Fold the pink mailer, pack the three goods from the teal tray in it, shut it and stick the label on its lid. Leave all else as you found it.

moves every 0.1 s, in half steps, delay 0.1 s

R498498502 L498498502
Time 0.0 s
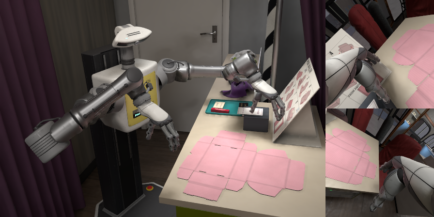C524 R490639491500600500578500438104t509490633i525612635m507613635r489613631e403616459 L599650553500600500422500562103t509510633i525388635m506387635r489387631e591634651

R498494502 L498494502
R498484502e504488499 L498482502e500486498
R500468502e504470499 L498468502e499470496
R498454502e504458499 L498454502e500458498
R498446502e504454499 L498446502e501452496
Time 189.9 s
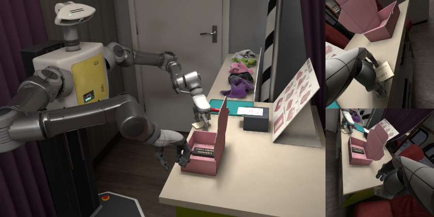C524 R498638453508600505585491551028t515529634i525572635m507573635r489573631e387590434 L534679591500600500456500590030t514481624i516418624m507452568r489455561e496627698

L492502499500462498500
L490502499500462498500
L488502500500460500500
L488502500498460500500
L488502502500460498500
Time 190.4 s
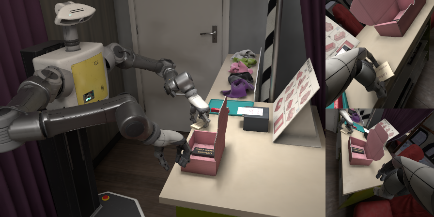C524 R498638453508600505585491551028t515529634i525572635m507573635r489573631e387590434 L533679591500600500428500569030t514482624i516418624m507452568r489454560e494638695

L486502502500460498500e498536472
L486502502500460498500
L488500502500460498500
L488500502502464500500
L490502499500478498500
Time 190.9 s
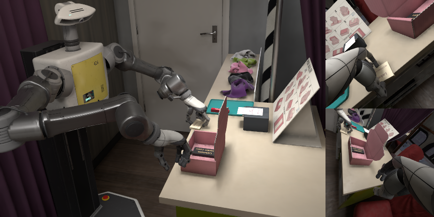C524 R498638453508600505585491551028t515529634i525572635m507573635r489573631e387590434 L530679591501600499408501540030t514482624i516418623m507452568r489454560e492647688

L494504501499490496500
L498504502499498494500
L498504502499500494500
L498506502499500494500
L498506502499500494500
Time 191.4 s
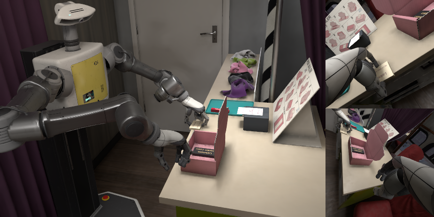C524 R498638453508600505585491551028t515529634i525572635m507573635r489573631e387590434 L529680591504600499405504531030t514482624i517418623m507452568r489454560e491651686

hold
hold
hold
L498506502501500506500
L498508500501500510500
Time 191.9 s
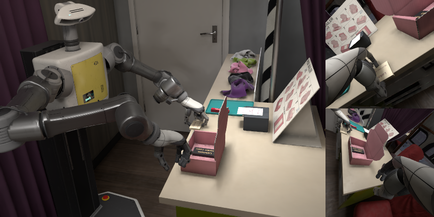C524 R498638453508600505585491551028t515529634i525572635m507573635r489573631e387590434 L529680591506600499405506531030t514482624i516418623m507452568r489454560e491652686

hold
hold
hold
L498500502
L498492502
L502484500500502500500
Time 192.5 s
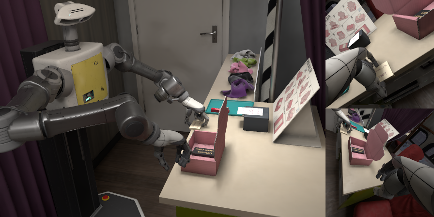C524 R498638453508600505585491551028t515529634i525572635m507573635r489573631e387590434 L529680591503600499405503531031t514482624i517418623m507452568r489454560e491651686

L509478495500506500500
L524478482500518500500
L536480470500532500500
L539482460500544500500
L536484456500552500500
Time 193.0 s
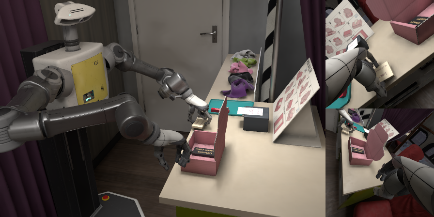C524 R498638453508600505585491551028t515529634i525572635m507573635r489573631e387590434 L534676587502600499410502543031t514482624i516418623m507452568r489454560e496646684

L535484452498554500500e535454491
L532486455498552500500
L520490471498534500500
hold
hold
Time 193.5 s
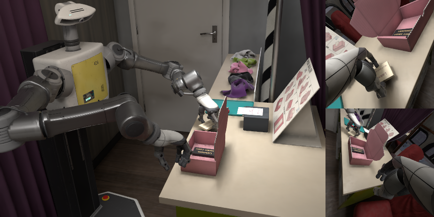C524 R499638453508600505585491551028t515529634i525572635m507573635r489573631e387590434 L542673576501600499435501576031t514482624i516418623m507452568r489454560e504636681

hold
L498498502498500498500
L497494496498504498500
L495470477498520500500
L490444457500540500500
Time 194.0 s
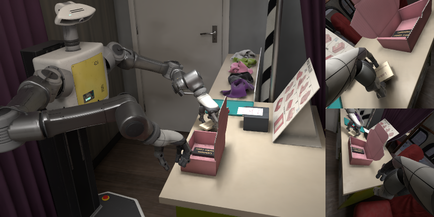C524 R498638453508600505585491551028t515529634i525572635m507573635r489573631e387590434 L542672576502600498436503577031t514482624i516418623m507452568r489454560e504636682

L488428445500550500500
L485430440500552500500
L484446432500550500500
L480466422500550502500
L477482414498548502500
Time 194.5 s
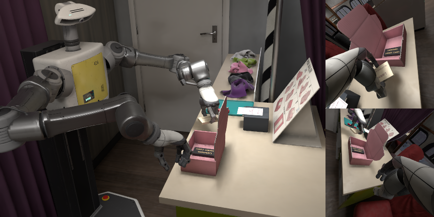C524 R498638453508600505585491551028t515529634i525572635m507573635r489573631e387590434 L539658561502600498472503596031t514482624i517418623m507452568r489454560e514624672

L477492412498546500500
L477498412498544500500
L477498414500544500500
L478502416500542500500
L479512424498538500500
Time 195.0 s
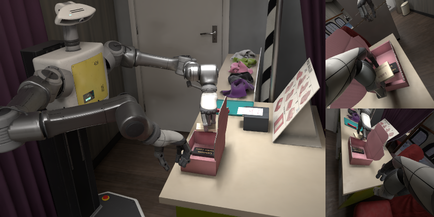C524 R498638453508600505585491551028t515529634i525572635m507573635r489573631e387590434 L534656538500600498514502599031t514482624i516418623m507452568r489454560e521621648

L487534451498524500500
L493554481498510498500
L498564500
L499558504
L498548502500500500500
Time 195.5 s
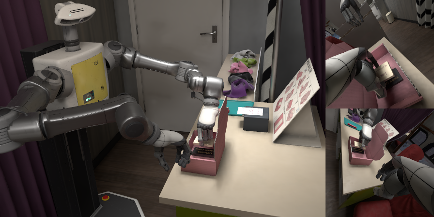C524 R498638453508600505585491551028t515529634i525572635m507573635r489573631e387590434 L531666527499600498533503594031t514482624i516418623m507452568r489454560e520626635

L498536502
L498528502
L499518504
L500508502
hold
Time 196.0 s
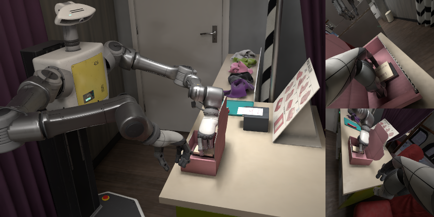C524 R498638453508600505585491551028t515529634i525572635m507573635r489573631e386590434 L531676527499600498533503594031t514482624i517418623m507452568r489454560e519630635

hold
hold
L500498502
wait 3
L498498502
hold
hold
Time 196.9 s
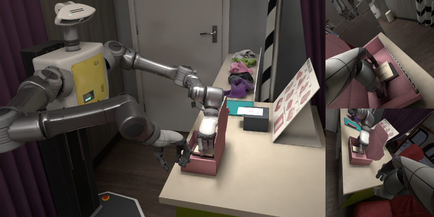C524 R498638453508600505585491551028t515529634i525572635m507573635r489573631e387590434 L531676527499600498533502594031t514482624i517419623m507452568r489454560e519630635

hold
Lt500496499i500503500
Lt500499500i500501500
Lt500500501i500499500
Lt500501501
Lt500501502i500499501
Lt500500501
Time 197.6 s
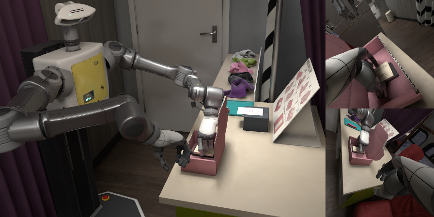C524 R498638453508600505585491551028t515529634i525572635m507573635r489573631e387590434 L531676527499600498533502594034t514484626i516417624m507452568r489454560e519630635

Lt499506504i500497504
Lt498511506i500492508m500501504r500501504
Lt498510506i500495507m500500506r500501506
Lt499504502i500496504m500500506r500501506
Lt501496500m500500506r500501506
Lt501496499m500501505r500501505
Lm500501504r500501503
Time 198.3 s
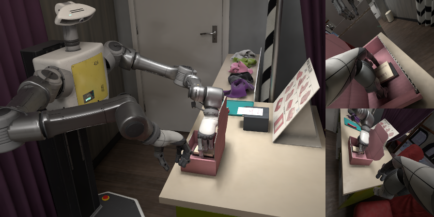C524 R498638453508600505585491551028t515529634i525572635m507573635r489573631e387590434 L531676526499600498533502594046t512493632i516408633m507452576r489455568e519630635

Lr500501502
L498496502
L499488504m500500501
L499474504
L501452504
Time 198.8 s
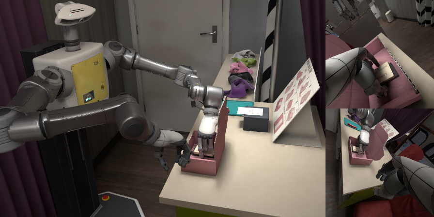C524 R498638453508600505585491551028t515529634i525572635m507573635r489573631e387590434 L531674527499600498533502594043t512490632i516408633m507453580r489457571e519630635

L501434504
L499422504
L499416508
L504424530
L510436555502502500500
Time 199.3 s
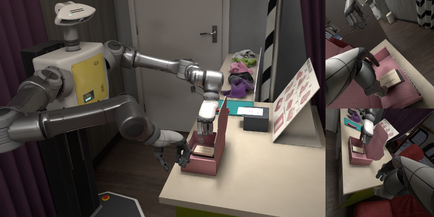C524 R498638453508600505585491551028t515529634i525572635m507573635r489573631e387590434 L531656528500600497533503594043t512490632i516408633m507453580r489457571e522622636

L516458579504502499500
L516476581504502499500
L510492553
L503498522
hold
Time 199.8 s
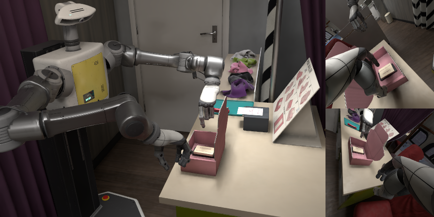C524 R498638454508600505585491551028t515529634i525572635m507573635r489573631e386590434 L535649543501600499534501594043t512490632i516408633m507453580r489457571e522616648

hold
hold
Lt500502501i501496502m500500506
Lt498508502i504491503m499496524
Lt497515502i505486502m498472545
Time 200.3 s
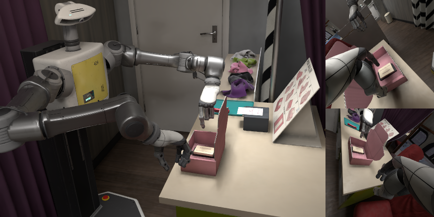C524 R498638453508600505585491551028t515529634i525572635m507573635r489573631e387590434 L535649543500600500534500594046t512492632i517405634m507454585r489457571e522616648

Lt497515501i506488501m500446546
Li506493500m501448526
Lt499505499i504495500m502463507
Lm501482500
hold
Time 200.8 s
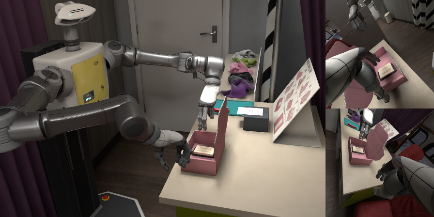C524 R498638453508600505585491551028t515529634i525572635m507573635r489573631e387590434 L535649543500600500534500594103t509510633i525388635m506392636r489457571e522616648

L502498512t501496501i500502501m500503500
L513498545500502500500t501492501i500504500m500509500
L524498579t502490501i500507500m500511500
L531498599500502500500t502490500i500509500m500511500
L531498601500504500500t502490500i500510500m500511500e484488571
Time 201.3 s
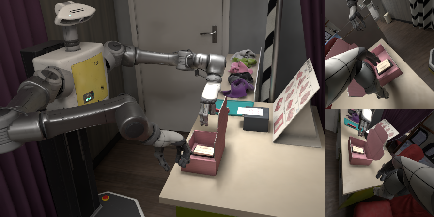C524 R498638453508600505585491551028t515529634i525572635m507573635r489573631e387590434 L538649554500600500535500594087t510501634i525396636m507398636r489457571e521616655

L529500599t502491500i500510500m500511500e484484567
L529500599t502490500i500510500m500510500
L531500599502502502500t502490500i500510500m500510500
L531498599502504502500t502490500i500510500m500510500
L530498597t502491500i500511500m500506500
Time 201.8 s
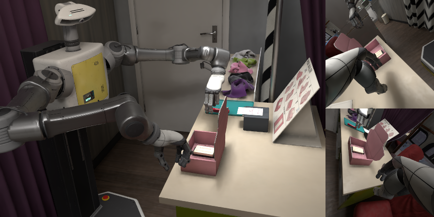C524 R498638453508600505585491551028t515529634i525572635m507573635r489573631e387590434 L546649579501600500537500593054t513485634i525412636m507415636r489457571e516612675

L530498597500502500500t501492500i500505500m500506500
L528498597500502500500t500497500i500505500
L529498599502504502500t500497500i500504500
L528500597502504502500i500504499m500502499r500500499
L530500595t500492499i500505499m500504499r500499497e480482531
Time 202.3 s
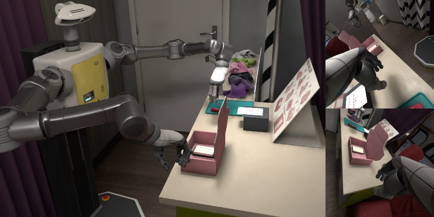C524 R498638453508600505585491551028t515529634i525572635m507573635r489573631e387590434 L554649604500600499540501592037t514476634i525423636m507423636r489457571e509609688

L529502591502502500500t500499500i501500500m501500500r500499500e482484527
L525508585502502500500i500498500m500499500r500500501e487490520
L518524568i500498500
L513536549
L505546523t500501500
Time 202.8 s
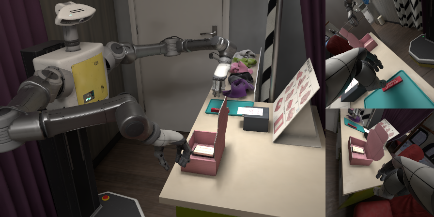C524 R498638454508600505585491551028t515529634i525572635m507573635r489573631e387590434 L561652625500600499541501591034t514475634i526423635m507424635r489456571e504606696

L501546506500502500500
L498530500
hold
hold
hold
